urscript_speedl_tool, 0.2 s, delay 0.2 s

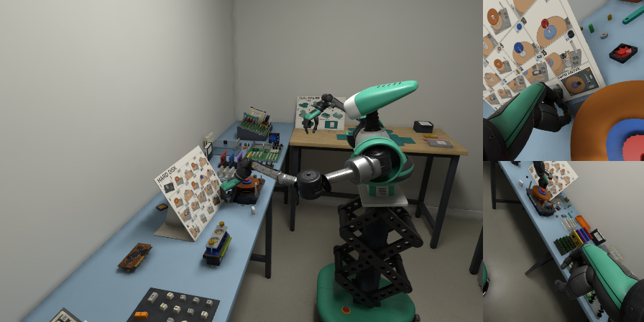R 411 535 1817, 0 100 0, -96 0 -27, 15, tips 15 26 124, 16 68 125, 6 44 75, -10 40 66, -21 39 60. L -79 735 1335, 0 100 -1, 100 0 2, 0, tips 15 -36 125, 16 -59 126, 6 -44 71, -10 -40 63, -21 -39 57. Base. Camera 762, -1 37 93, 100 2 0

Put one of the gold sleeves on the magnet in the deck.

speedl(in_tool([0.000, 0.000, 0.000, 0.00, 0.00, 0.00]), a=5) # right
rq_move(217) # right
set_thumb([0.000, 0.000, 0.000]) # right
set_index([0.000, 0.000, 0.000]) # right
set_middle([0.000, 0.000, 0.000]) # right
set_ring([0.000, 0.000, 0.000]) # right
set_little([0.000, 0.000, 0.000]) # right
speedl(in_tool([0.037, 0.048, -0.260, 0.01, 0.01, 0.20]), a=5) # left
rq_move(255) # left
set_thumb([0.000, 0.000, 0.000]) # left
set_index([0.000, 0.000, 0.000]) # left
set_middle([0.000, -0.001, -0.013]) # left
set_ring([0.000, -0.004, -0.008]) # left
set_little([-0.002, 0.000, -0.010]) # left
set_base([0.000, 0.000, 0.00])
